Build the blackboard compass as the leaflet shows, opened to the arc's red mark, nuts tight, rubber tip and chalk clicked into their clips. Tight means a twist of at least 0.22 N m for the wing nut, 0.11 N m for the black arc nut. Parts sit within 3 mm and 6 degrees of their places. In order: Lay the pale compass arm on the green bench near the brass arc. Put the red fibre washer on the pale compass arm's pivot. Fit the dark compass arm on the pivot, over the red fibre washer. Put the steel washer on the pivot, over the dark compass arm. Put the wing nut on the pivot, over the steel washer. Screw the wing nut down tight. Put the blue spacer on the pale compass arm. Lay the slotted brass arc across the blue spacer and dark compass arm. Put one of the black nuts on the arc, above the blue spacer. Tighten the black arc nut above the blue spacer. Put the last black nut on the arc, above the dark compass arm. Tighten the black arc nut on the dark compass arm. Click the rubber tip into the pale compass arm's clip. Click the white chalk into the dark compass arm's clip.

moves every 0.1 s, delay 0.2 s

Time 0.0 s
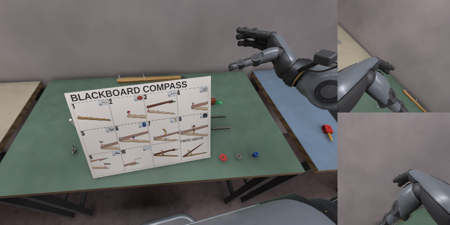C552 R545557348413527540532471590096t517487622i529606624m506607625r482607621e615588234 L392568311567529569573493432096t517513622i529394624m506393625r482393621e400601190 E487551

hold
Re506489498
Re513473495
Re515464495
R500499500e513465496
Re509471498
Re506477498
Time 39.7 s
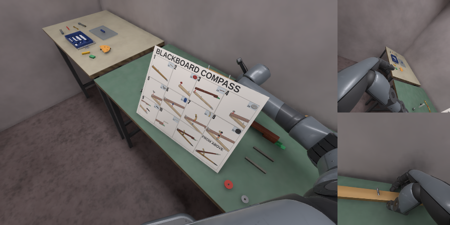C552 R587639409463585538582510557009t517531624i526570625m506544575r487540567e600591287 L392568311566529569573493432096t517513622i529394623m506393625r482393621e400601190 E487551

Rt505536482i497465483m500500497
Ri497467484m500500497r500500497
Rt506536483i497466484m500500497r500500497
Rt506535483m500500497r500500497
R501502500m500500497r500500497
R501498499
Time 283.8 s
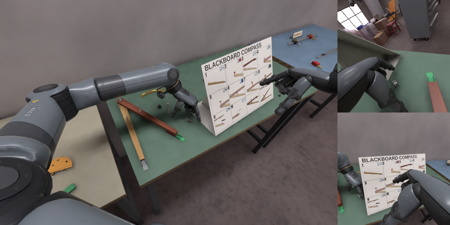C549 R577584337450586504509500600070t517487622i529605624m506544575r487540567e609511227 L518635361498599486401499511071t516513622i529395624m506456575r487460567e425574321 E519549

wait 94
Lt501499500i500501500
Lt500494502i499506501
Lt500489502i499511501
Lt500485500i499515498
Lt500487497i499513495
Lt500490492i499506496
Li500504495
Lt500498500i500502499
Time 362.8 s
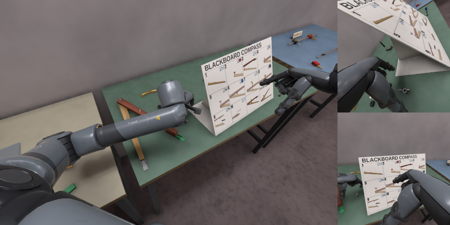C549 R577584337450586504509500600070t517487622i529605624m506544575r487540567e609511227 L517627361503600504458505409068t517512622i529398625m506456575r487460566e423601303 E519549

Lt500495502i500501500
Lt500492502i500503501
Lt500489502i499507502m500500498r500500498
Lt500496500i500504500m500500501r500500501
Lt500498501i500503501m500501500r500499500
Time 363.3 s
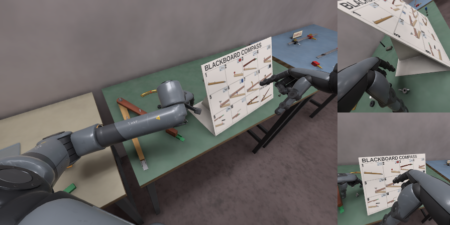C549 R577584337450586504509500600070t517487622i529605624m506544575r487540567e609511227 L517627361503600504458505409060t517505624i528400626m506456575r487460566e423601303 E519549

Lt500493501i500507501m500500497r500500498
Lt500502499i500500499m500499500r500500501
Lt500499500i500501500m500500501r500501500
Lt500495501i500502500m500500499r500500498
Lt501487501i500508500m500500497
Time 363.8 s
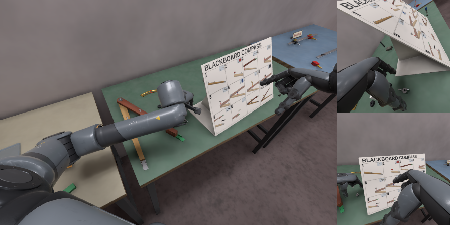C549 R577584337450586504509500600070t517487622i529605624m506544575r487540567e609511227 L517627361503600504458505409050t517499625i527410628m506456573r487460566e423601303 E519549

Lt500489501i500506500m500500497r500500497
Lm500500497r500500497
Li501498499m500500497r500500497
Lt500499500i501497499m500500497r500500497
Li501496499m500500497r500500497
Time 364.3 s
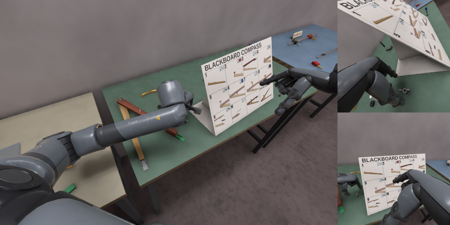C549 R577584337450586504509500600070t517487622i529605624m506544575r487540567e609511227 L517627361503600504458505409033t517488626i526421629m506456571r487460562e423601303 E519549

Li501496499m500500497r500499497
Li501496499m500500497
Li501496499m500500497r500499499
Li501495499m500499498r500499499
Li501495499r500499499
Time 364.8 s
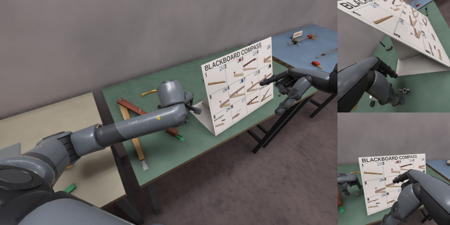C549 R577584337450586504509500600070t517487622i529605624m506544575r487540567e609511227 L517627361503600504458505409031t517487626i526423629m506456565r487459557e423601303 E519549

Li501495499r500499499
Li501495499
Li501496499
Li501496499
Li501496499
Li501495499
Li501495499
Li501495499
Li501496499
Li501496499
Li501496499
Li501495499
Li501495499
Li501495499
Li501496499
Li501496499
Li501496499
Li501495499
Li501495499
Li501495499
Li501495499
Li501496499
Li501496499
Li501496499
Li501495499
Li501495499
Li501495499
Li501496499
Li501496499
Li501496499
Li501495499
Li501495499
Lt500514497i502478496m500501511r500502511
Lt500513497i502481496
Lt500510498
Lr500500502
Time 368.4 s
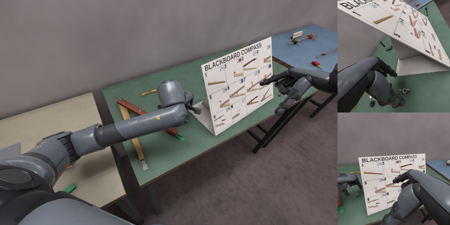C549 R577584337450586504509500600070t517487622i529605624m506544575r487540567e609511227 L517627361503600504458505409048t517497624i528408627m506456572r487460565e423601303 E519549

Li500501499m500500501
Lt500497501i500502501
Lt500489500i499507501m500500498r500500498
L500500500t500497499i500504500m500500501r500501500
L500501500t500499497i500505497m500500501r500500501
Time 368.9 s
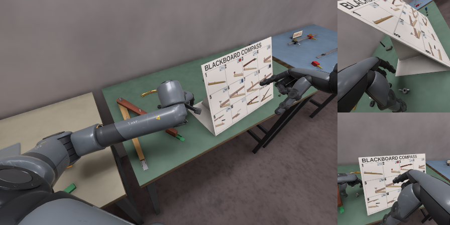C549 R577584337450586504509500600070t517487622i529605624m506544575r487540567e609511227 L517627361503600504458505409051t517498624i528406626m506456575r487460567e423601303 E519549

L500503501499501500500t500501495i500501498m500500501r500500501
L500505501499502500500t500498493i500504493
L500505501500502500500t500496493i500504493
L500506500500502500500t500496493i500504493
L500506501500502500500t500496493i500504493
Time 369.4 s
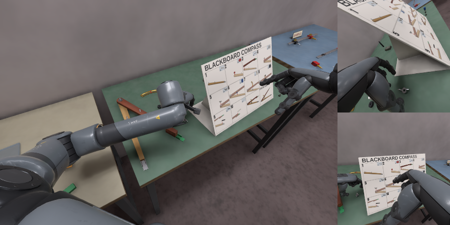C549 R577584337450586504509500600070t517487622i529605624m506544575r487540567e609511227 L517629361503600504456505410039t517492616i527416619m506456575r487460567e422601303 E519549

L500506501500503500500t500498500i500502500
L500506501500503500500t500495500i500506499m500500498r500500498
L499507501499502500500t500495496i500504495m500500499r500499500
L500506501499502500500t500497495i500502494m500500501r500500501
L500506501500503500500t500496496i500503496m500500501r500500501
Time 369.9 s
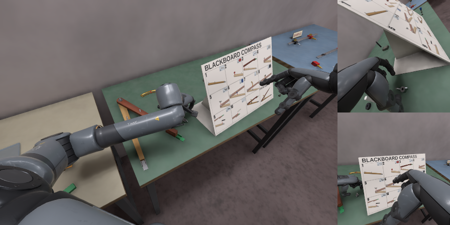C549 R577584337450586504509500600070t517487622i529605624m506544575r487540567e609511227 L517632361503600503452504412029t517485611i527423613m506456574r487460566e422602302 E519549

L500506500
L500505500500502500500t500495500i500504500
L500504500i500505500
L500502501500501500500t500497500
L500501500i500503500
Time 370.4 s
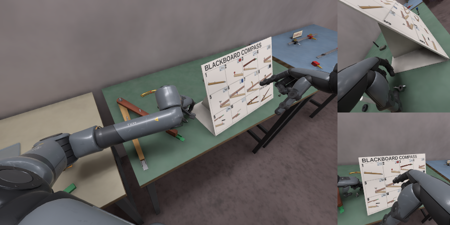C549 R577584337450586504509500600070t517487622i529605624m506544575r487540567e609511227 L517635362503600503449504414021t517479608i526427609m506456575r487460567e421602302 E519549

Lt500501499i500502499
Lt500498499i500505498m500500498r500500498
Lt500501500i500501500m500501500r500501500
Lt500497500i500503500m500500499r500500499
Lt500500501i500498501m500500501r500500501
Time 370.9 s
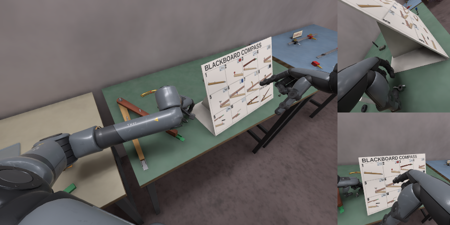C549 R577584337450586504509500600070t517487622i529605624m506544575r487540567e609511227 L517636362503600503448504414015t518477607i526433608m506456574r487460566e421602302 E519549

hold
hold
hold
Li500499500
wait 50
L500504500t500499500i500501500
L500509501t500498500i500502500
L500514501t500497499i500502499e499500499
L500516501500501500500t500498500i500502500e499501499
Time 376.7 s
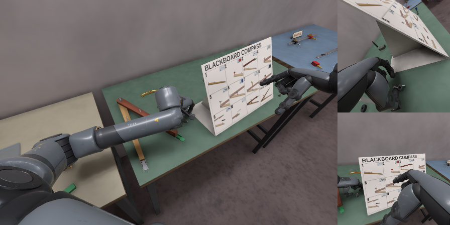C549 R577584337450586504509500600070t517487622i529605624m506544575r487540567e609511227 L517637362503600503448504414017t517477608i526431609m506456575r487460567e421602301 E519549

L500515500t500499499
L499513500t500497499i500504499m500500497r500500497
L500508500t500501500i500501500m500499500r500499500
L500505500t500498499i500503499m500500499r500500499
Lt500501501i500499501m500500502r500500502
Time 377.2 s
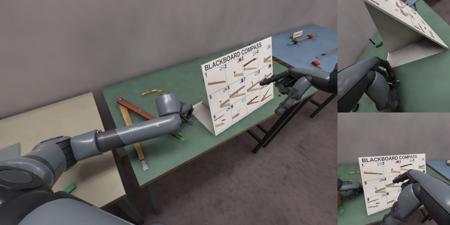C549 R577584336450586504509500600070t517487622i529605624m506544575r487540567e609511227 L517644362503600502448504415011t518473607i526435608m506456573r487460565e421603300 E519549

hold
Lt500499501i500502501r500500501
Lt500496500i500505500
hold
Lt500496500i500505500
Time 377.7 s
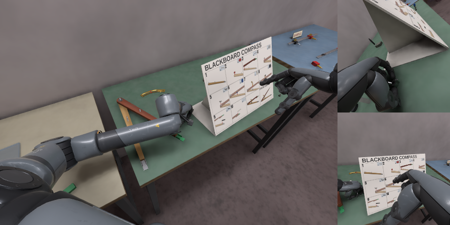C549 R577584337450586504509500600070t517487622i529605624m506544575r487540567e609511227 L517644362503600503448504415009t518472607i525437609m506456575r487460567e421603300 E519549

Li500505500
Li499505500
Lt500501500i500501499
Lt500498499i500504497m500500498r500500498
Lt501494497i500507495m500500497r500500497
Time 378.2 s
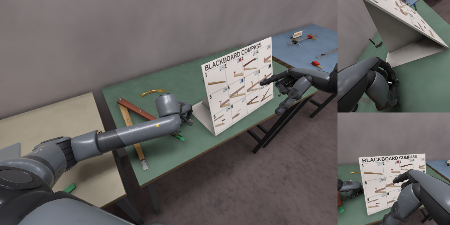C549 R577584337450586504509500600070t517487622i529605624m506544575r487540567e609511227 L517645362503600503448504415004t518469607i525442609m506456575r487460567e421603300 E519549

Lt501493497m500500497r500500497
L500501500t501491498i499508497m500500497r500500497
L500499500t501492498m500500497r500500497
L500496500t501492498m500500497r500500497
L500490500t502494498m500500497r500500497
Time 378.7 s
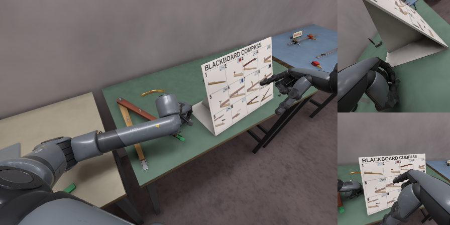C549 R577584337450586504509500600070t517487622i529605624m506544575r487540567e609511227 L517645362503600502448504415000t517467606i525445608m506456571r487460563e421603300 E519549

L500485500t502496499i500504498m500500497r500500497
L500484500t502497499i500503499m500500497
L500486500m500500497r500499498
L500492500t501497499m500499498
Lr500499499
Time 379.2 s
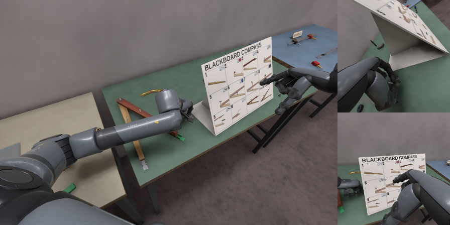C549 R577584337450586504509500600070t517487622i529605624m506544575r487540567e609511227 L517639362503600503448504415000t517467607i525444609m506456566r487459559e421602301 E519549

hold
hold
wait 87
Lt502496498r500499500
hold
hold
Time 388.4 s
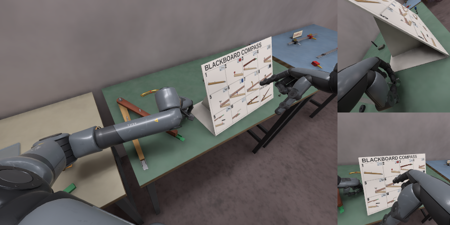C549 R577584337450586504509500600070t517487622i529605624m506544575r487540567e609511227 L517638362503600503448504415001t517467607i525444609m506455564r487458557e421602302 E519549

hold
hold
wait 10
L500505500
L500510500
L500514499
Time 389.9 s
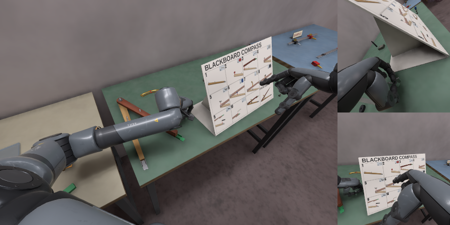C549 R577584337450586504509500600070t517487622i529605624m506544575r487540567e609511227 L517638362503600503448504415001t518467607i525444609m506455564r486457557e421602301 E519549

L500514500
L500511500
L500506500
hold
L500501500
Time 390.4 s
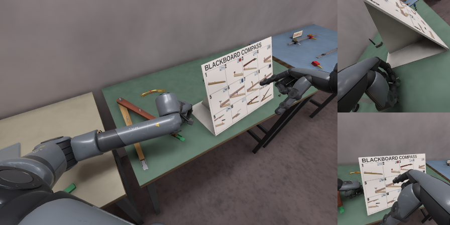C549 R577584337450586504509500600070t517487622i529605624m506544575r487540567e609511227 L517644362503600502448504415001t518467607i525444609m506455564r486457557e421603300 E519549

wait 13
Lt501497499
Lt500498499i500502499
Lt500501500i500499500
hold
Lt500502500i500498500
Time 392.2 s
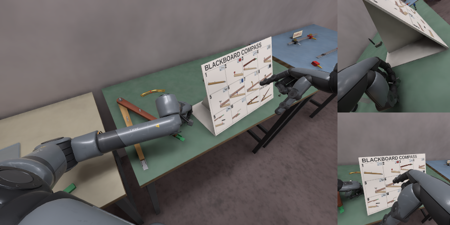C549 R577584337450586504509500600070t517487622i529605624m506544575r487540567e609511227 L517645362503600503448504415001t518468607i525444609m506455564r486457557e421604300 E519549

Lt500502500i500498500
Lt500504500i500496500
Lt500510501i501488500m500501504r500501504
Lt500512502i501488500m500500506r500502506
Lt500511501i501493500m500500506r500502507
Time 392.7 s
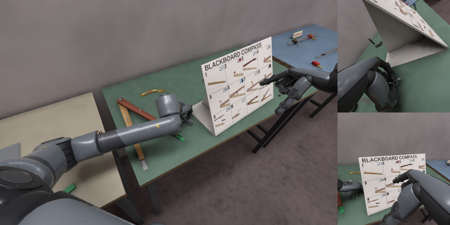C549 R577584337450586504509500600070t517487622i529605624m506544575r487540567e609511227 L517645362503600503448504415007t518471606i525440609m506455564r486457557e421604300 E519549

Lm500500506r500501505
Lm500501505
Lr500500502
Lt500501500
Lt500500501
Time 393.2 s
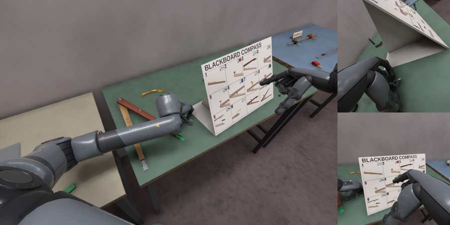C549 R577584337450586504509500600070t517487622i529605624m506544575r487540567e609511227 L517644362503600502448504415022t517482607i526431609m506456574r487460566e421604300 E519549

Lt500499500
Lt500498500
Lt500498501
hold
Lt499499501
Lt499499501
hold
Lt500499500
hold
Lt500499500
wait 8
Lt500501501
hold
hold
hold
hold
hold
hold
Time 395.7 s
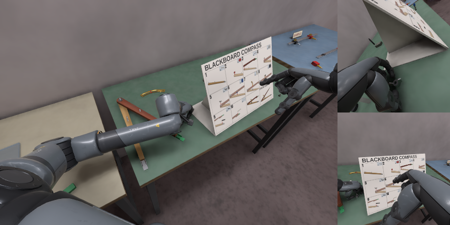C549 R577584337450586504509500600070t517487622i529605624m506544575r487540567e609511227 L517644362503600502448504415019t517479608i526431609m506457575r487460567e421603300 E519549

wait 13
Lt500501500
hold
hold
hold
Lt500501501
hold
hold
hold
hold
hold
hold
hold
hold
hold
Lt500500501
hold
hold
hold
Lt500501501
L500500500
L500497500
L500492499
L501485499t500499500
L501480498500499500500t500498499
L501479496500497500500
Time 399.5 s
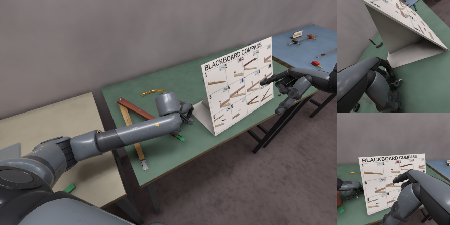C549 R577584336450586504509500600070t517487622i529605624m506544575r487540567e609511227 L517642362503600502448504415019t517479609i526431609m506457575r487460567e421603300 E519549

L501480495500496499500t500498499
L501485496500496499500e500497503
L500490498500497500500
L500495499
hold
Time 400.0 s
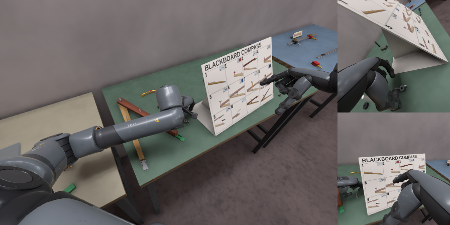C549 R577584337450586504509500600070t517487622i529605624m506544575r487540567e609511227 L517632360504600503453504412016t517477607i526431609m506457575r487460567e421601302 E519549

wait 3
Lt500500501i500500501
Lt499504506i500494508
Lt499515514i501481515
Lt500529514i503470513
Lt500530507i502476506
Li502485500
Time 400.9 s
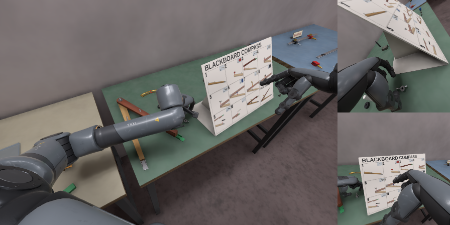C549 R577584337450586504509500600070t517487622i529605624m506544575r487540567e609511227 L517632360504600503453504412033t516486618i527416622m506457575r487460567e421601302 E519549

Lt501510499i501494499
hold
Lt500502500
hold
Lt500490502i500503501
Lt500487502i499508501
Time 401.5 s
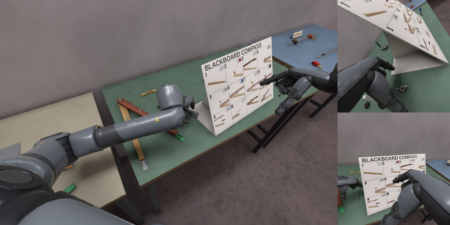C549 R577584337450586504509500600070t517487622i529605624m506544575r487540567e609511227 L517632360504600503453504412071t517513622i529395624m506457575r487460567e421601302 E519549

Lt500486501i499511501
Li499512500
Lt500495500i499511500
Li499511500
Lt500497498i499512500
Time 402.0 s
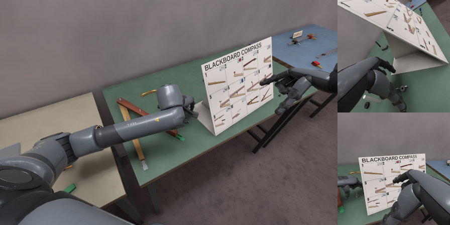C549 R577584337450586504509500600070t517487622i529605624m506544575r487540567e609511227 L517632360504600503453504412050t517499625i528407625m506457575r487460567e421601302 E519549

Lt500491500i499511500
Lt500488500i499512500
Lt500489500i500505500
Lt500491500i500505500
Lt500492500
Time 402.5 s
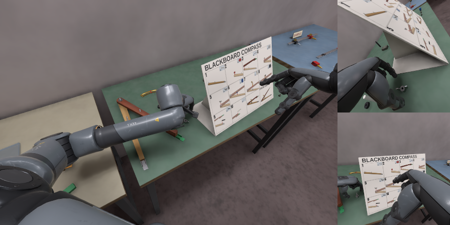C549 R577584337450586504509500600070t517487622i529605624m506544575r487540567e609511227 L517632360504600503453504412029t517487624i526427625m506457575r487460567e421601302 E519549

Lt500501500i500506499
Lt500495499i499509498m500500498r500500498
Lt500500499i500499500m500500501r500500501
Lt500493499i500502499m500499500r500500499
Lt500499500i501495501m500500501r500500501
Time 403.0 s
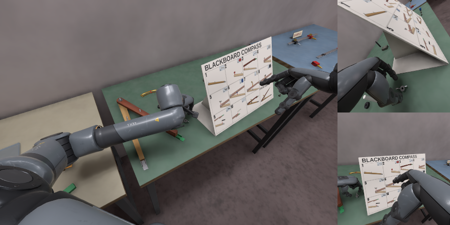C549 R577584337450586504509500600070t517487622i529605624m506544575r487540567e609511227 L517632360504600503453504412017t517479623i525435624m506457574r487460566e421601302 E519549

hold
hold
hold
hold
hold
hold
